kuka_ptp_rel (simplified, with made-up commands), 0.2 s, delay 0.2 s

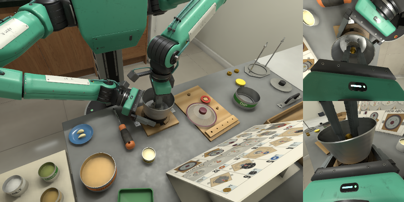R joints 91 38 -120 123 -25 -38 -68, 559 0 38, 63 73 -26, 76 -65 -1, 110. L joints 120 12 -122 96 119 -65 143, 558 2 92, 0 0 -100, -96 28 0, 21. Torso joints 541. Base. Camera 906 -230 550, -58 35 -74, 46 89 6

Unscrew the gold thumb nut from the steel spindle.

L: PTP_REL {A1 -0.07, A2 0.02, A3 0.10, A4 -0.06, A5 -0.05, A6 -0.14, A7 -0.46}
L: GRIP(13.4)
